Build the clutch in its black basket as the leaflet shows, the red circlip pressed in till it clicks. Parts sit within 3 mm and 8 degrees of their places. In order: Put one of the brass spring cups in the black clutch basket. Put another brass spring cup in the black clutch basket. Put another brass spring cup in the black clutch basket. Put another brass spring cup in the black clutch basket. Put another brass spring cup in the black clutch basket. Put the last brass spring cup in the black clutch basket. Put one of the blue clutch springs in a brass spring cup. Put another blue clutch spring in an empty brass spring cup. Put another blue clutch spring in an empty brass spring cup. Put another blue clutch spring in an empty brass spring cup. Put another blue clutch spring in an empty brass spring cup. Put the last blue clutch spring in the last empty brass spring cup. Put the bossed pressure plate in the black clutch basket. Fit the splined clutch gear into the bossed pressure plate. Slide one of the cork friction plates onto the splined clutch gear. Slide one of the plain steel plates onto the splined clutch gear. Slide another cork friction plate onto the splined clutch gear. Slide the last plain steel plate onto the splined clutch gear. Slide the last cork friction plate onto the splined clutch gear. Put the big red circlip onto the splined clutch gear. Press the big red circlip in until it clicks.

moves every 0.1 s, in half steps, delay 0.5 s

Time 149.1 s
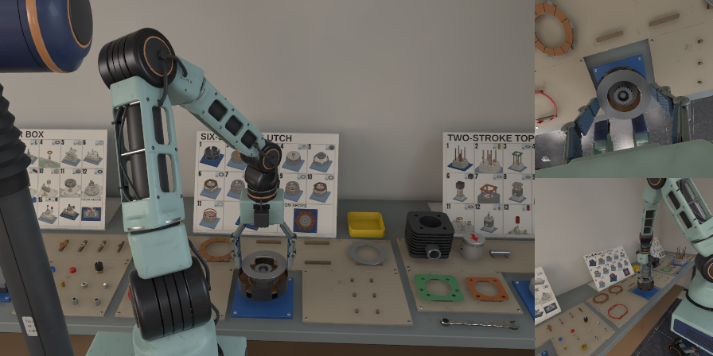C528 R496682484501600500600499495107e450552440

hold
hold
hold
hold
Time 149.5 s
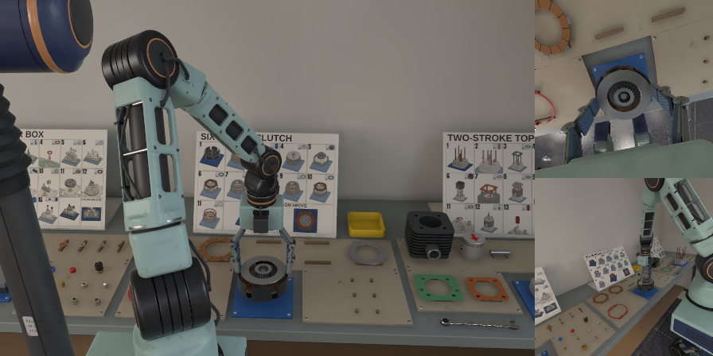C528 R496685484500600500600500495107e450553442

R499500502
R499502502
R500506500
R500506500
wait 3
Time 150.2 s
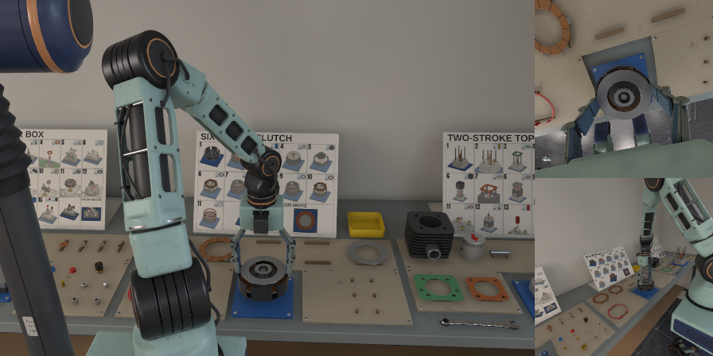C528 R496686484500600500600500495107e451553442

R500500500500500500510
R500500500500500500507
hold
hold
R500498500
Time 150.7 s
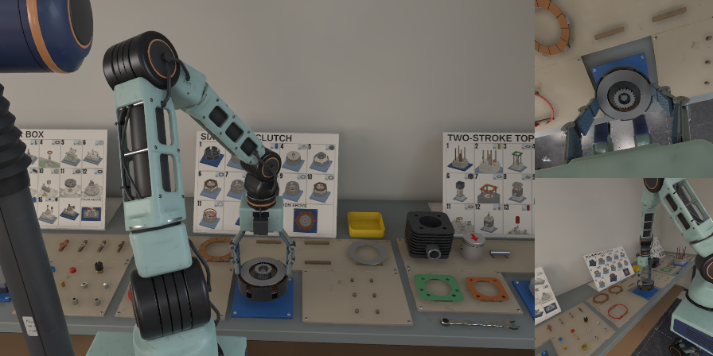C528 R496687484500600500600500495107e451553443

R500496500
R500496500
R500496500
R500496500
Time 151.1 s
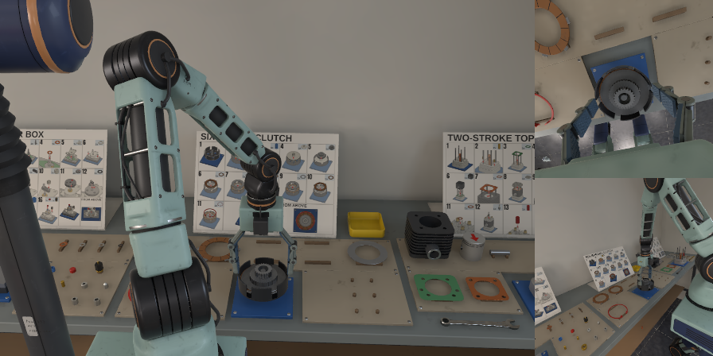C528 R496687484500600500600500495114e451553443

hold
hold
hold
R500488500500500500514
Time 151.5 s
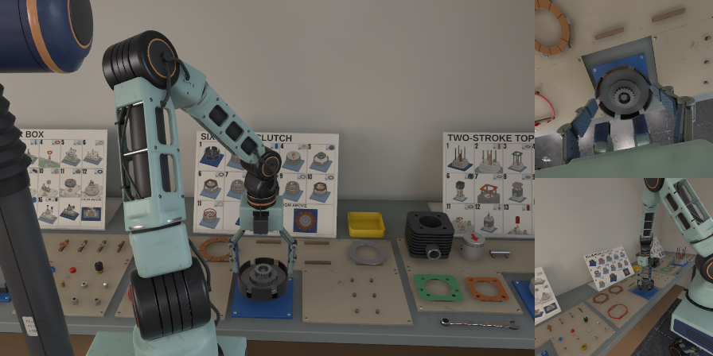C528 R496686484500600500600500495114e451553442

R499480502
R490482513
R480490530
R462496554
R446500577e463528532
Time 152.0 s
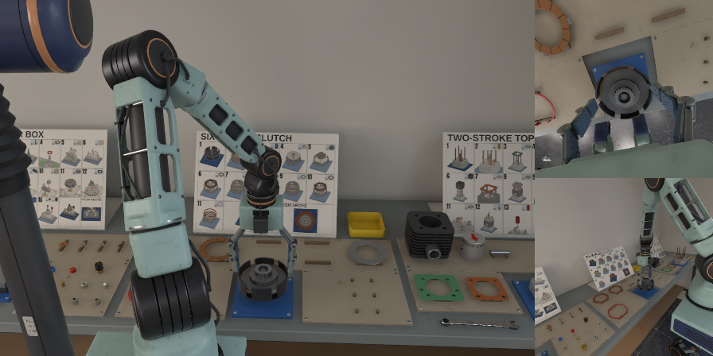C528 R496685484500600500600500495114e450552441

R435500592e456538539
R431502599500502500500
R429504602
R431510599
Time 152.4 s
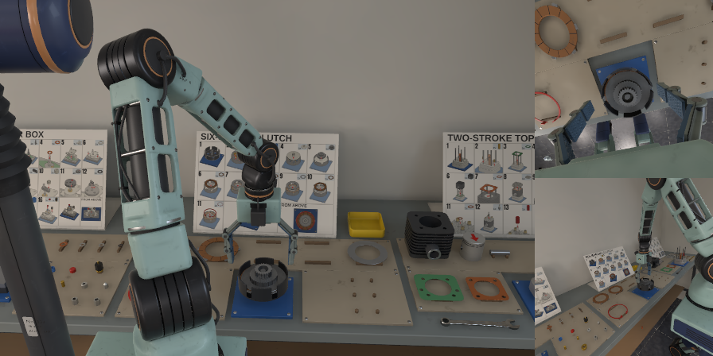C528 R493682489500600500600500495129e448553442

R437530593
R445554579
R464572555501500503500e484564551
R481576533
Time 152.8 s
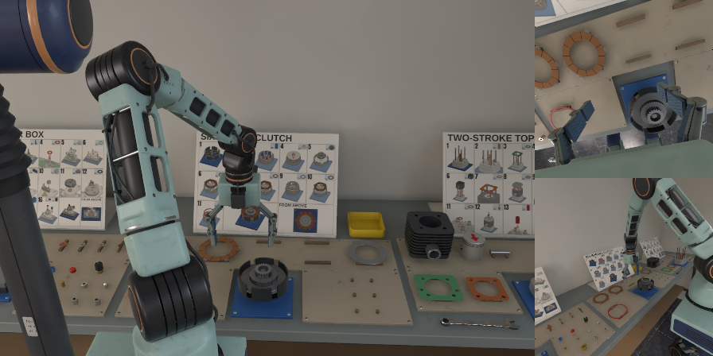C528 R481682506501600500600499494128e440560449

R495558513
R501530503
R501512498
hold
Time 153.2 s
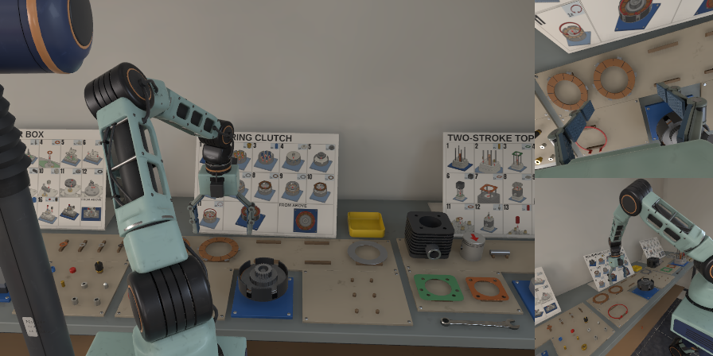C528 R468688526501600499600499494128e435572460

hold
hold
hold
R502490501
